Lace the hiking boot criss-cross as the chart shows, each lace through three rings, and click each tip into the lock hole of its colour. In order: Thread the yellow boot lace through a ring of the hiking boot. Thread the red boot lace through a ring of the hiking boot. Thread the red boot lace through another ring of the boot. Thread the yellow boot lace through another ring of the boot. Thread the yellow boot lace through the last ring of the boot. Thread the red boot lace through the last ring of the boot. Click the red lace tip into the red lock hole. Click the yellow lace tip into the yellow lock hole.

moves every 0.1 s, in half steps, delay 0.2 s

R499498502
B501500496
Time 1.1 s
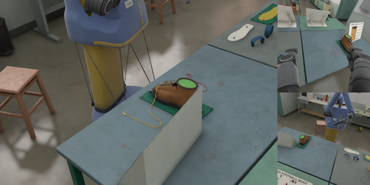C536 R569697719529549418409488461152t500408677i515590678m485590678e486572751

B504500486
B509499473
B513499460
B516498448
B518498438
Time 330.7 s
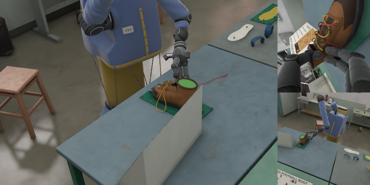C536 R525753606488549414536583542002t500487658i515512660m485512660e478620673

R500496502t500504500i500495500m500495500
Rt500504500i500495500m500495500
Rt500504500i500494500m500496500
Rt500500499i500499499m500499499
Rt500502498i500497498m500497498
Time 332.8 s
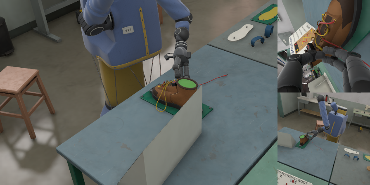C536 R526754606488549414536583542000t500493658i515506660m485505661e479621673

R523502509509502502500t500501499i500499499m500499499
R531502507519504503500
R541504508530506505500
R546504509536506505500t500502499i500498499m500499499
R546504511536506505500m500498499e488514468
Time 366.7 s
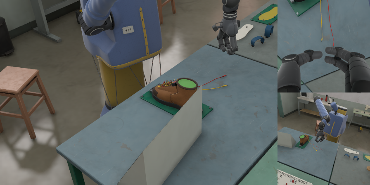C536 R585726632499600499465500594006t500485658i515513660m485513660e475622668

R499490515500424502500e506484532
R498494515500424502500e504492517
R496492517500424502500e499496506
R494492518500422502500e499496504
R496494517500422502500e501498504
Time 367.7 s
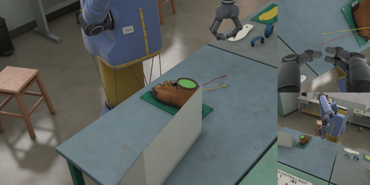C536 R583719640498600498403497475006t500485658i515513660m485513660e473614679

R497610521502426501500e514532455
R496618517502426501500e519536458
R496618517502428501500e524542455
R497618519502428501500e528552446
R497620519502428501500e528560439
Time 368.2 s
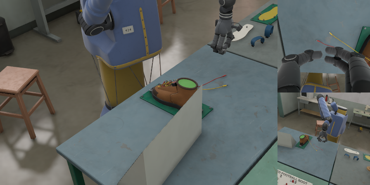C536 R582742644497600498438497422006t500485658i515513660m485513660e476620672

R496612517502432501500e527562444
R497568511500458502500e519540467
hold
hold
R500496502500500498500
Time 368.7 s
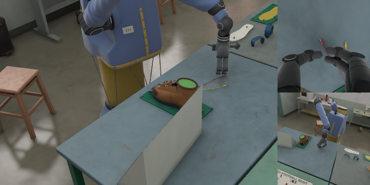C536 R581771648495600498493498400006t500485658i515513660m485513660e483632660

hold
hold
R507516502
R513534503499500502500
R511536501
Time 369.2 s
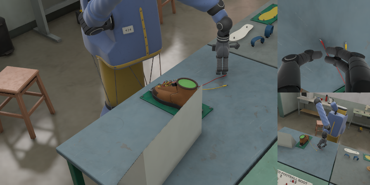C536 R581771648496600498493498400006t500485658i515513660m485513660e483632660

R507524502
R502516501e508520484
R500516502e505524478
R500510500
hold
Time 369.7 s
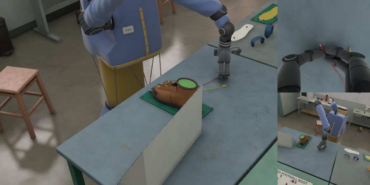C536 R583779648495600498493497400006t500485658i515513660m485513660e488639657

Rt500500501i500501501
Rm500502502
hold
Rt500505500i500495500m500497501
Rm500496501
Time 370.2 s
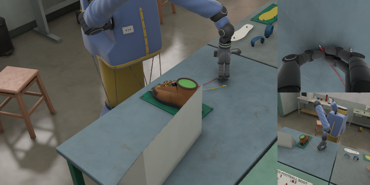C536 R583780648495600497493497400005t500485658i515513660m485513659e488639657

R500500502
Rt500504500i500495500m500501500
R499498506t500504500i500495500
Ri500495500
R501500504t500500499i500499499m500498500
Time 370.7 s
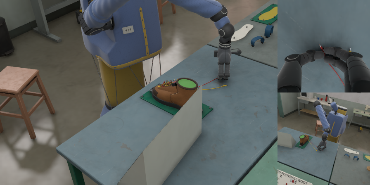C536 R583780647495600497493497400000t500491658i515508660m485511659e488639657

Rt500502498i500497498m500496499
hold
R501498504
hold
hold
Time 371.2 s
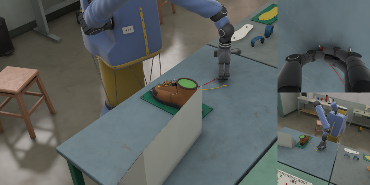C536 R583780647495600497493497400000t500491658i515507660m485509659e488639657

R500500502
hold
hold
R499494502
R499488502
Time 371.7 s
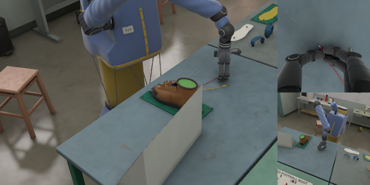C536 R583780648495600497493497400000t500491658i515507660m485508659e488639657

R500480502
R500474502
R500466502
R500462502
R500474502
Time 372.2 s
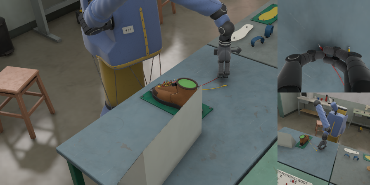C536 R583776648495600497493497400000t500491658i515507660m485508659e486636658

R500490502
hold
hold
hold
R479472489504526491500e452488473
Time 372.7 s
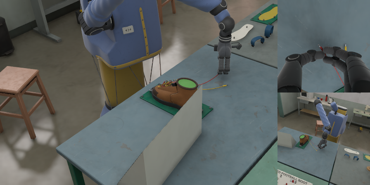C536 R583771648495600498493497400000t500491658i515507660m485508659e485635659

R457446476508550482500
R445434468509560477500
R445436470511562477500
R448436472511562477500
R446434472510564475500
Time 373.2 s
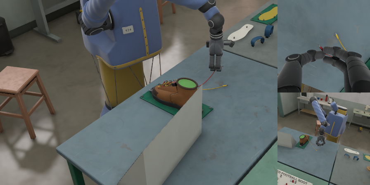C536 R573759641511599503453507412000t500491658i515507660m485508659e460632644

R444432473510566475500e360508452
R441432469510568475500e363510462
R441440469515570476500e366520465
R440454467522568474500e367538461
R442466467529562474500e368554456
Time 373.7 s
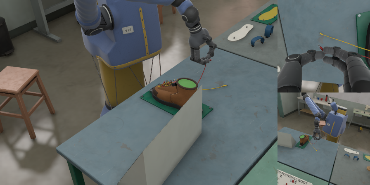C536 R558742633535594498415531458000t500491658i515507660m485508659e421634631

R443476469535560473500e369568454
R445484468538558472500e368580458
R445488468540558472500e370586466
R443492469540558472500e373590476
R441492469540556472500e375590485
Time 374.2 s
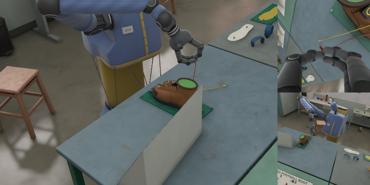C536 R543736623557582501420556524000t500491658i515507660m485508659e386652620

R440494467542556471500e377590495
R438496464542556471500e381592502
R432504459545552473500e381596511
R426510450547544472500e377602520
R424516449545536473500e383604529
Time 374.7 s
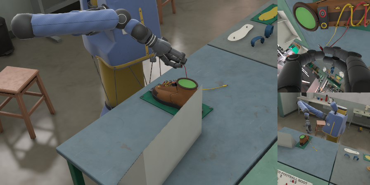C536 R528735614574567495458552575000t500491658i515507660m485508659e360670619

R437520460537528476500e406588529
R462520480527520483500
R492520508515510492500
R510518524
R511510520
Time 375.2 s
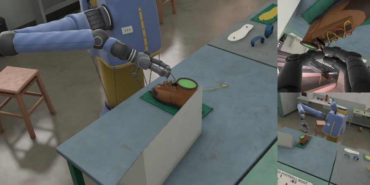C536 R514740604585553494491526596000t500491658i515507660m485508659e334693624

hold
hold
hold
hold
hold
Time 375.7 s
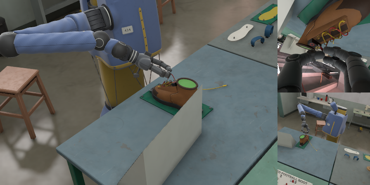C536 R515742606585553494491526596000t500491658i515507660m485508659e334694624

hold
R504512501498502499500
R506524501498504499500
R506524499
R506518499
hold
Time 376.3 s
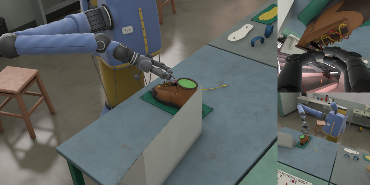C536 R516746606585552492493527596000t500491658i515507660m485508659e335695623

R500500502
hold
hold
hold
R500498498
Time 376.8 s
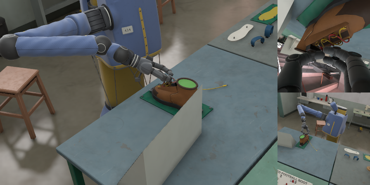C536 R516747605585552492493527596000t500491658i515507660m485508659e336696622

R499500494
R497502495
R497502495
R496502493500502498500
R496502493
R501496504500500500500
